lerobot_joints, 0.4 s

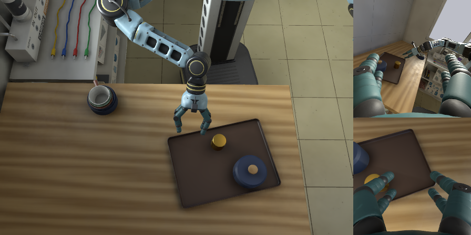R joints 67 71 -84 123 -145 70 -11, 521 -305 119, 63 -18 -76, -27 -96 1, 62, tips 19 -39 131, 19 39 131, -19 39 131, -19 -39 131. L joints 28 37 3 97 -60 86 -123, 483 191 349, 10 -99 -7, -93 -12 34, 112, tips 19 66 131, 19 -66 131, -19 -66 131, -19 66 131. Torso joints 635. Base. Camera 810 -411 1030, -34 6 -94, 17 99 1
{"right_j1.pos": 67.4, "right_j2.pos": 71.2, "right_j3.pos": -84.0, "right_j4.pos": 123.2, "right_j5.pos": -145.3, "right_j6.pos": 69.6, "right_j7.pos": -10.9, "right_grip.pos": 56, "right_thumb_x.pos": 18.6, "right_thumb_y.pos": -39.4, "right_thumb_z.pos": 131.1, "right_index_x.pos": 18.6, "right_index_y.pos": 39.3, "right_index_z.pos": 131.0, "right_middle_x.pos": -18.6, "right_middle_y.pos": 39.3, "right_middle_z.pos": 131.0, "right_ring_x.pos": -18.6, "right_ring_y.pos": -39.2, "right_ring_z.pos": 131.3, "left_j1.pos": 28.3, "left_j2.pos": 37.0, "left_j3.pos": 3.3, "left_j4.pos": 97.2, "left_j5.pos": -59.8, "left_j6.pos": 85.9, "left_j7.pos": -123.4, "left_grip.pos": 100, "left_thumb_x.pos": 18.6, "left_thumb_y.pos": 66.1, "left_thumb_z.pos": 131.0, "left_index_x.pos": 18.6, "left_index_y.pos": -66.1, "left_index_z.pos": 131.0, "left_middle_x.pos": -18.6, "left_middle_y.pos": -66.1, "left_middle_z.pos": 131.0, "left_ring_x.pos": -18.6, "left_ring_y.pos": 66.1, "left_ring_z.pos": 131.0, "t1.pos": 634.6, "forward.pos": 0.0, "left.pos": 0.0, "turn_left.pos": 0.0}

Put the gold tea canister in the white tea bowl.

{"right_j1.pos": 69.6, "right_j2.pos": 53.7, "right_j3.pos": -83.8, "right_j4.pos": 111.7, "right_j5.pos": -144.1, "right_j6.pos": 69.9, "right_j7.pos": -16.6, "right_grip.pos": 56, "right_thumb_x.pos": 18.6, "right_thumb_y.pos": -39.6, "right_thumb_z.pos": 131.1, "right_index_x.pos": 18.6, "right_index_y.pos": 39.7, "right_index_z.pos": 131.0, "right_middle_x.pos": -18.6, "right_middle_y.pos": 39.2, "right_middle_z.pos": 131.2, "right_ring_x.pos": -18.6, "right_ring_y.pos": -39.6, "right_ring_z.pos": 131.3, "left_j1.pos": 28.2, "left_j2.pos": 37.0, "left_j3.pos": 3.4, "left_j4.pos": 97.3, "left_j5.pos": -59.7, "left_j6.pos": 85.9, "left_j7.pos": -123.4, "left_grip.pos": 100, "left_thumb_x.pos": 18.6, "left_thumb_y.pos": 66.1, "left_thumb_z.pos": 131.0, "left_index_x.pos": 18.6, "left_index_y.pos": -66.2, "left_index_z.pos": 131.0, "left_middle_x.pos": -18.6, "left_middle_y.pos": -66.2, "left_middle_z.pos": 131.0, "left_ring_x.pos": -18.6, "left_ring_y.pos": 66.2, "left_ring_z.pos": 131.0, "t1.pos": 634.7, "forward.pos": -0.1, "left.pos": 0.0, "turn_left.pos": 0.0}
